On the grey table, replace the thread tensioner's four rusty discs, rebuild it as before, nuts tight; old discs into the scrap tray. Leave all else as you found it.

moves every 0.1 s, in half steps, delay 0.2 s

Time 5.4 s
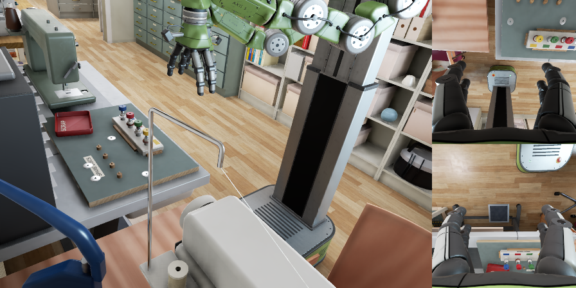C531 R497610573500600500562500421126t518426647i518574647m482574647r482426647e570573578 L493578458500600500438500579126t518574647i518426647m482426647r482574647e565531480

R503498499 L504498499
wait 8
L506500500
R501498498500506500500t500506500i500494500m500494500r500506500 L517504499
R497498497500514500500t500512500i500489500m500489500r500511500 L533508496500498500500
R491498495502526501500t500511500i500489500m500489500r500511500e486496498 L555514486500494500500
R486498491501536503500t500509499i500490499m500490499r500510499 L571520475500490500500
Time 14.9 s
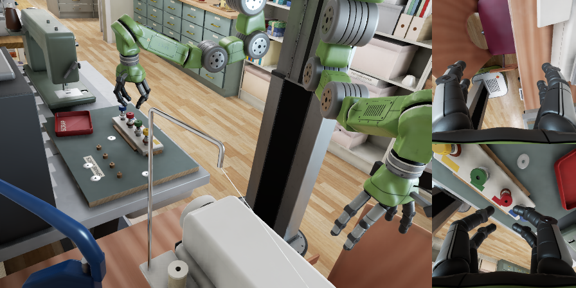C531 R442623510502599514401500517031t518477647i518523647m482523647r482477647e507582535 L593612366500600500407500462126t518574647i518426647m482426647r482574647e592574439

R502518501498540499500e494506500
R502526501497544501500e494516500
R500530500499536502500
R499528502
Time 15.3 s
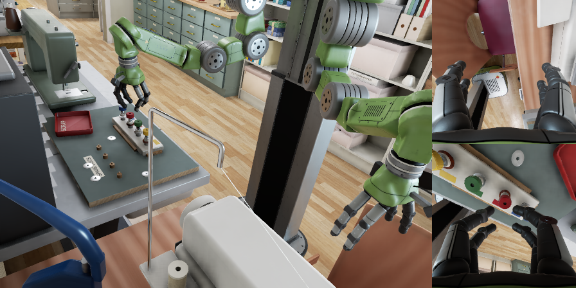C531 R442626509506599513408500538031t518477647i518523647m482523647r482477647e506583534 L593612366500600500407500462126t518574647i518426647m482426647r482574647e592574438

R501522503500504500500
R501514503
R502506501
R502502501
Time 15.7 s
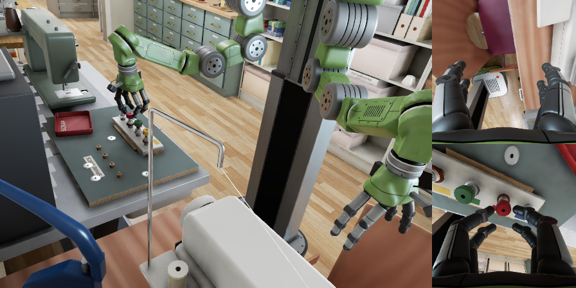C531 R442632509507599513413500549031t518477647i518523647m482523647r482477647e505587535 L593612366500600500407500462126t518574647i518426647m482426647r482574647e592574438

hold
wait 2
Rt500506500i500495500m500495500r500505500
hold
Rt500506500i500495500m500495500r500505500
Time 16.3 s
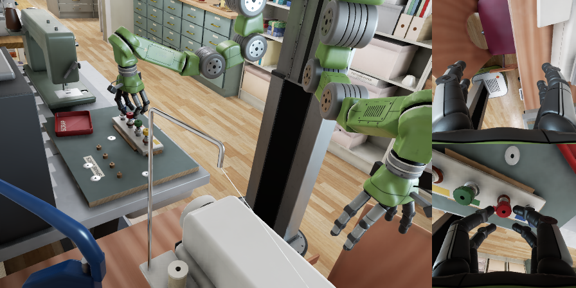C531 R442632509507599512413500549030t518477647i518523647m482523647r482477647e505588535 L593612366500600500407500462126t518574647i518426647m482426647r482574647e592574438

Rt500502499i500498499m500499499r500501499
Rt500518492i500475489m500477489r500523489
Rt500532482i500456473m500459474r500541474
R499498502500498500500t500539475i500449461m500455465r500545465
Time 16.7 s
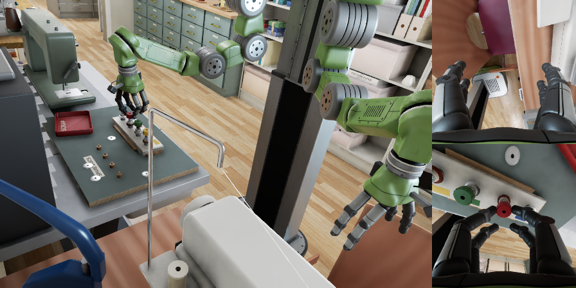C531 R442632509507599512413500549023t518481647i518520647m482517646r482483646e505588535 L593612366500600500407500462126t518574647i518426647m482426647r482574647e592574438

R499498502500494500500t500537476i500451463m500466474r500534474
R499498504498486499500t500536478i500452466m500467477r500533477
R496498505498472499500t500535479i500453468m500469478r500531478
R494498504499452502500t500534480m500469478r500531478
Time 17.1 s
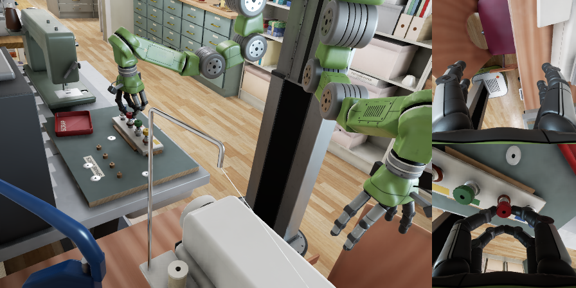C531 R442632509507599513411500546018t519484646i518518646m482505640r482495640e505588534 L593612366500600500407500462126t518574647i518426647m482426647r482574647e592574438

R491498503499432502500t500533481i500455470m500470479r500530479
R489498503500414500500t500532482i500456471m500471480r500529480
R487498500500398500500t500531483i500457473m500472482r500528482
R486498498500390500500
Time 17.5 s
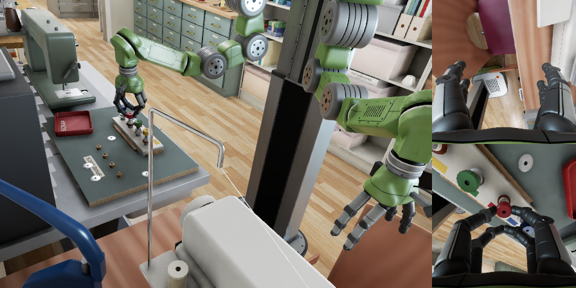C531 R440632510500599514400500496018t519483646i518518646m482505641r482495641e507588535 L593612366500600500407500462126t518574647i518426647m482426647r482574647e592574438

R487498494500388500500i500458474m500473482r500527482
R490498493498388499500t499530484m500473482r500527482
R493498489498388499500t499529485i500459476m500474484r500526484
R495498488500388500500i500460476m500475484r500525484e514490509
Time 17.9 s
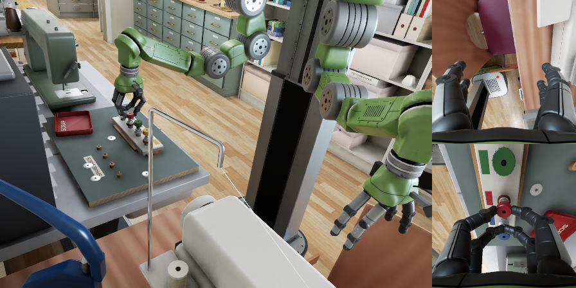C531 R437632508490599509437500423019t519483646i518518646m482505641r482495641e510588537 L593612366500600500407500462126t518574647i518426647m482426647r482574647e592574438

R498498487500388500500i500460477
R502498488500388500500t500528486i500461478m500476485r500524485
R504496487499388502500t500527486i500462478m500477485r500523485
R508498488500386500500
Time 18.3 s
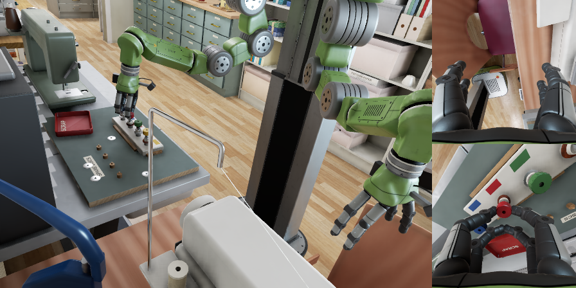C531 R436632505486599499506500400019t518483646i518518646m482505641r482495641e512587538 L593612366500600500407500462126t518574647i518426647m482426647r482574647e592574438

R511498491500386500500t500527487i500463479m500478486r500522486e495496503
R513498494500388500500e492502499
R514498494500388500500e488500498
R515498499500386500500t501526487m500478487r500522487e486492498
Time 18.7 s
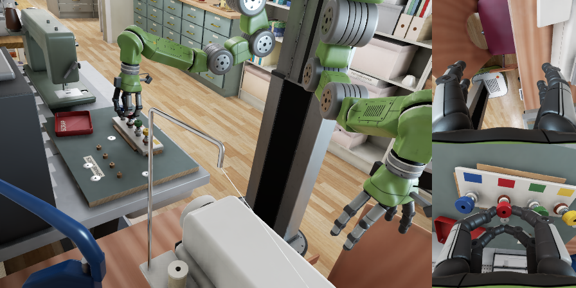C531 R437632502491599489580500439019t518483646i518518646m482505642r482495642e512585539 L593612366500600500407500462126t518574647i518426647m482426647r482574647e592574438

R516498501500386500500i500464480m500479487r500521487e485492495
R517498506500388500500t501526488m500479488r500521488e485490495 Le500502500
R516498509500388500500t500525488i500465481m500480488r500520488
R513498511500386500500e485486493
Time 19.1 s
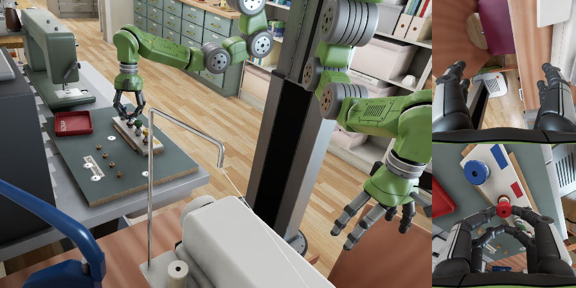C531 R441632501503599486598500520019t519483646i518518646m482505642r482495642e510585538 L593612366500600500407500462126t518574647i518426647m482426647r482574647e592574438

R512498514500386500500e486490491 Le501502498
R510498516500386500500t500524488i500466482m500481489r500519489
R505498516500386500500e490488493
R503498518499386502500t500524489i500467483e492496491
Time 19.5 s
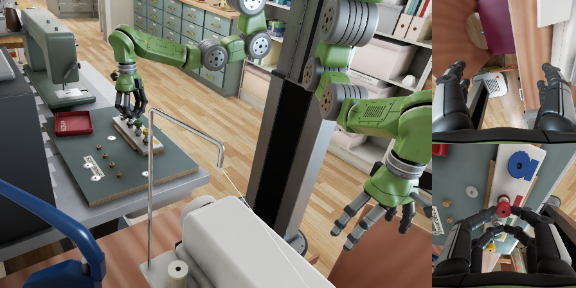C531 R444632503512599493549500587019t519483646i518517646m482505642r482495642e507582537 L593612365500600500407500462126t518574647i518426647m482426647r482574647e592575438

R498498518499388502500e496494492
R497498516500398500500
R496498513500416500500e499496496
R495498509500444500500e499506497 Le499492502
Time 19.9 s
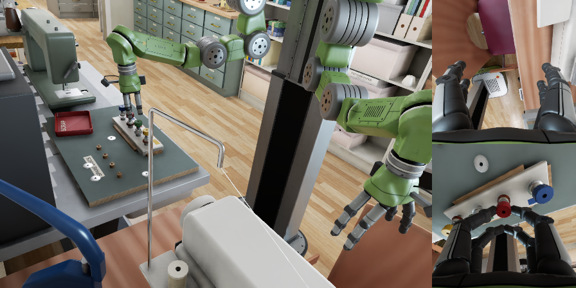C531 R444632507513599504467501594019t519483646i518518646m482505642r482495642e506579536 L593612365500600500407500462126t518574647i518426647m482426647r482574647e592574438

R499498504500476500500i500468483m500482490r500518490
hold
R499498502499500502500
hold
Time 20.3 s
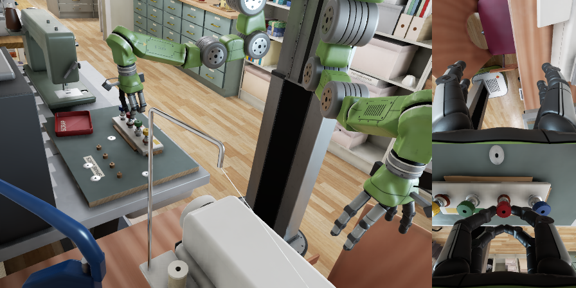C531 R443632508511599509437501578019t519483646i518518646m482505642r482495642e506579535 L593612366500600500407500462126t518574647i518426647m482426647r482574647e592573439

R501498503500500500500t500523489i500469484m500483490r500517490
hold
R499498502
R499498502500502500500t500512496i500483494m500491496r500509496
R501498503500504500500t500501500i500499500m500499500r500501500
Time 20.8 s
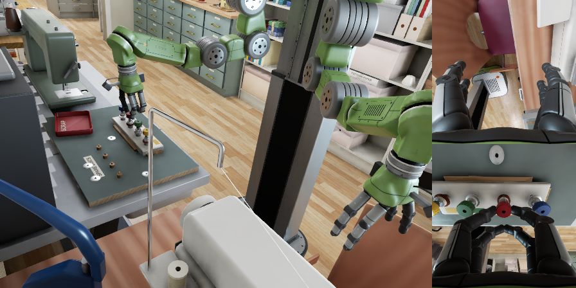C531 R443632508511599509437500578019t519483646i518518646m482505642r482495642e506579535 L593612366500600500407500462126t518574647i518426647m482426647r482574647e592574439

R502498501499514502500t500499500i500501500m500501500r500499500
R503498499500528500500t500499500i500501500m500501500r500499500
R503496497500548500500t500499499i500502499m500501499r500499499
R504496493500568500500t500498500i500502500m500502500r500498500
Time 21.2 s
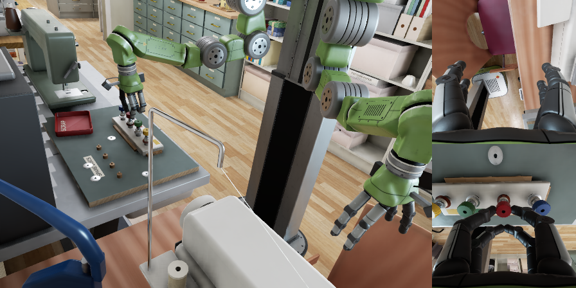C531 R443632508511599508441500581023t519481647i518519647m482507643r482493643e506579535 L593612366500600500407500462126t518574647i518426647m482426647r482574647e592573439

R505496491500586500500t500496500i500504500m500510502r500490502
R504496489500602500500t500496500m500512503r500488503e501516504
R500496487500610500500t500499500i500501500m500511503r500489503e504510506
R495496488500612500500m500507502r500493502e506510506
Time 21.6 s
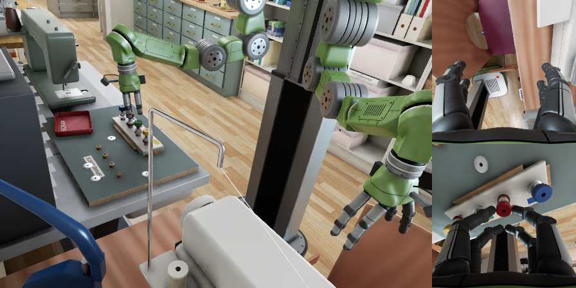C531 R444631506514599502486500599028t519478647i518522646m482510643r482490643e505582536 L593612366500600500407500462126t518574647i518426647m482426647r482574647e592574439

R493498489500614500500
R490500491500614500500m500503501r500497501
R490500493498614499500
R489500496500614500500
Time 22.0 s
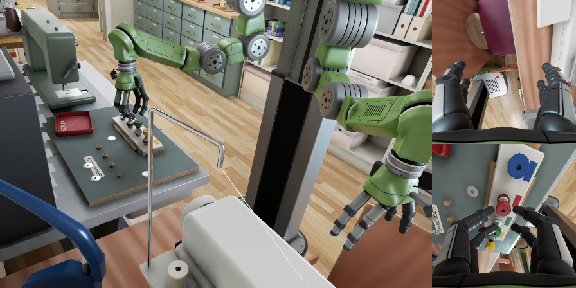C531 R443631503510599491565500576030t519477647i518523647m482521646r482479646e506586537 L593612366500600500407500462126t518574647i518426647m482426647r482574647e592574439

R485498500500614500500
R486500504500614500500
R486500506500614500500
R487500506500614500500
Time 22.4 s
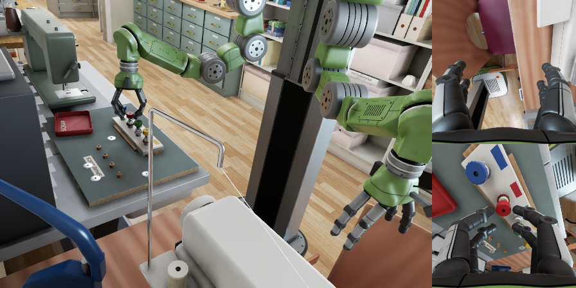C531 R440631501500599486600500500030t519477647i518523647m482523646r482477646e507595537 L593612366500600500407500462126t518574647i518426647m482426647r482574647e592574439

R490498511500614500500
R491498514500614500500
R495500515500614500500
R499500516498612499500e497498495
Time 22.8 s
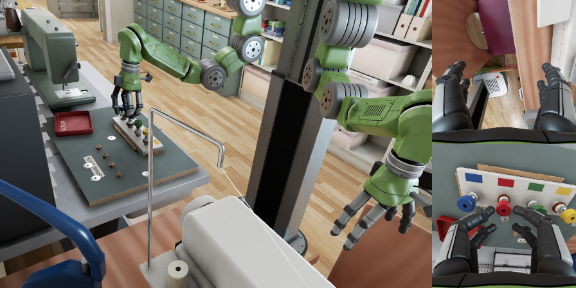C531 R437631503488599492556500417030t519477647i518523647m482523647r482477647e508601536 L593612366500600500407500462126t518574647i518426647m482426647r482574647e592574439

R501498517498612499500
R503500516500614500500
R506500514500614500500
R508500513500614500500
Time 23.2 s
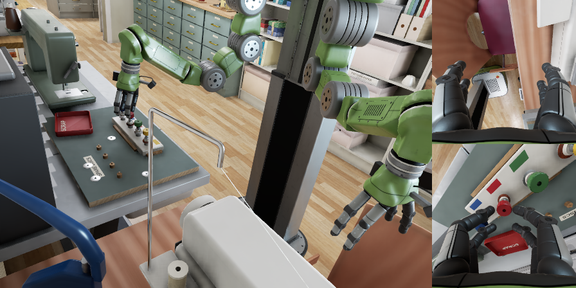C531 R436631506486599502484499401030t519477647i518523647m482523647r482477647e507601536 L593612366500600500407500462126t518574647i518426647m482426647r482574647e592573439

R511500512500614500500
R516500509500612500500
R517500507500612500500
R516502503500612500500
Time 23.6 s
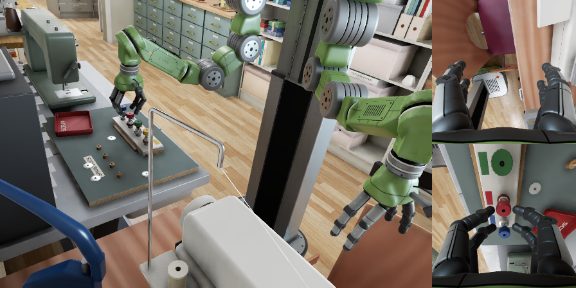C531 R438631509494599513409500458030t519477647i518523647m482523647r482477647e506596534 L593612366500600500407500462126t518574647i518426647m482426647r482574647e592574439

R515504500500602500500
R511504499498584499500
R506502500498556499500
R504500499500524500500
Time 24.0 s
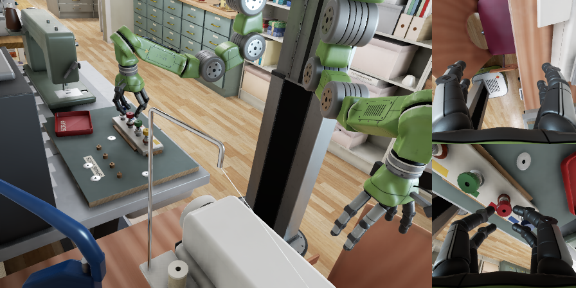C531 R441632510504599514404500528030t519477647i518523647m482523647r482477647e505591534 L593612366500600500407500462126t518574647i518426647m482426647r482574647e592574439

R502500501
hold
hold
R499498502499498502500t500505500i500495500m500495500r500505500
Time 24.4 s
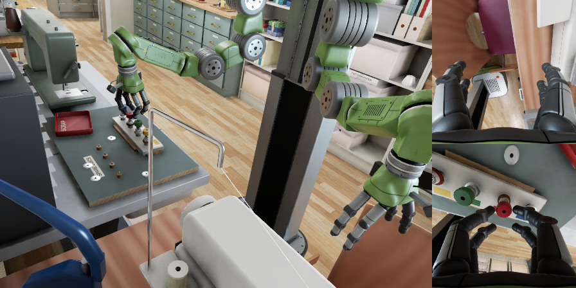C531 R442632509508599512414500551030t519477647i518523647m482523647r482477647e505589534 L593612366500600500407500462126t518574647i518426647m482426647r482574647e592574439

R499498502499492502500
R499500504500478500500t500501500i500499500m500499500r500501500
R496500505500464500500t500510496i500486495m500486495r500514495
R492498504500442500500t500520491i500472487m500473487r500527487
